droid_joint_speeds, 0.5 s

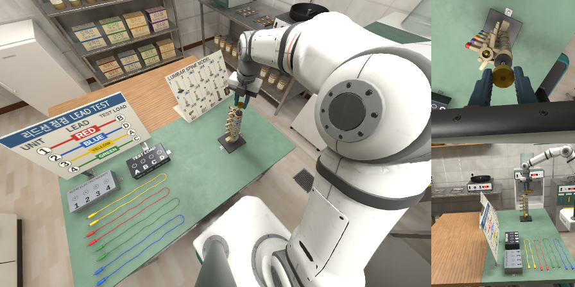R joints -62 25 89 0 66 -143, 324 491 318, 0 0 -100, 42 -91 0, 28. Torso joints 520. Base. Head 52 60. Camera -35 203 754, 31 40 -86, 79 -61 0

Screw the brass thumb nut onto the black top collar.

[0.00, 0.02, 0.04, 0.00, -0.06, 0.00, 1.00, 0.000, 0.000, 0.000, 0.000, 0.00, 0.00]
